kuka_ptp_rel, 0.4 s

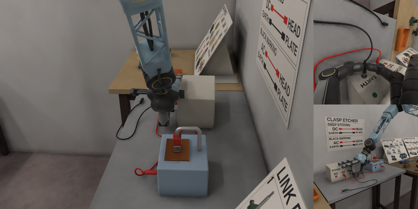R joints 27 64 44 116 -11 0 -66, 668 256 45, 19 61 -77, 29 72 64, 4, tips 0 -17 158, 30 122 160, 0 10 160, -30 126 155. Torso joints 579. Camera 502 -650 547, 13 88 -46, 99 -17 -5

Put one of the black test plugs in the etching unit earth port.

PTP_REL {A1 0.17, A2 0.40, A3 0.10, A4 -1.12, A5 -0.23, A6 0.97, A7 -0.10}
GRIP(0.0)
